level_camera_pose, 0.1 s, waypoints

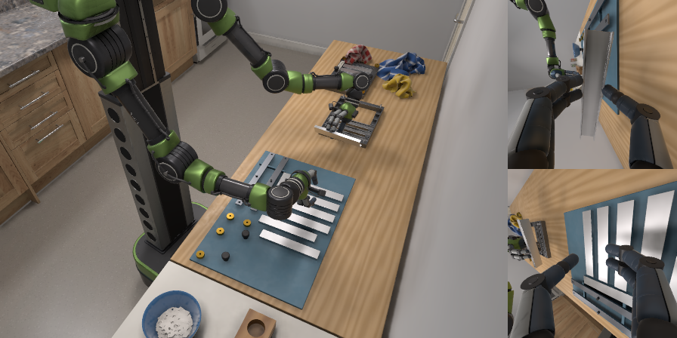R 193 925 860, 45 75 49, -29 64 -71, 39, tips 0 -29 145, 12 27 147, -12 27 147. L 308 933 1183, -59 28 -76, 27 95 14, 27, tips 0 23 144, 12 -21 147, -12 -21 146. Base. Camera 1904, 0 69 72, 100 0 0
R548731465545575549471564429039t500500500i500500500m500500500 L577733546441528424527595514027t500500500i500500500m500500500 B500500500

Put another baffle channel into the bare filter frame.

R540736446525593527460535415039i500499500 L586735564453557432538582542012t500486495i500513496m500511497 B500499500
